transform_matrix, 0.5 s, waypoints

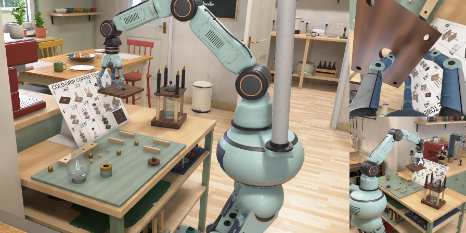R 561 -210 254, 0 0 -100, 92 -40 0, 69, tips 0 -37 155, 39 22 146, -39 23 147. Base. Camera 262 1290 657, 1 -94 -33, -100 -3 4
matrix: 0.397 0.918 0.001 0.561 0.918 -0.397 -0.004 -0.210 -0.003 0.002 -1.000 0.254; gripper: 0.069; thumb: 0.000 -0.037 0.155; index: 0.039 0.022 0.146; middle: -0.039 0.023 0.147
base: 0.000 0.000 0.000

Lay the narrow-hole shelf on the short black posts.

matrix: 0.336 0.942 -0.009 0.491 0.942 -0.336 -0.002 -0.307 -0.005 -0.008 -1.000 0.329; gripper: 0.054; thumb: 0.000 -0.024 0.153; index: 0.037 0.015 0.145; middle: -0.035 0.014 0.146
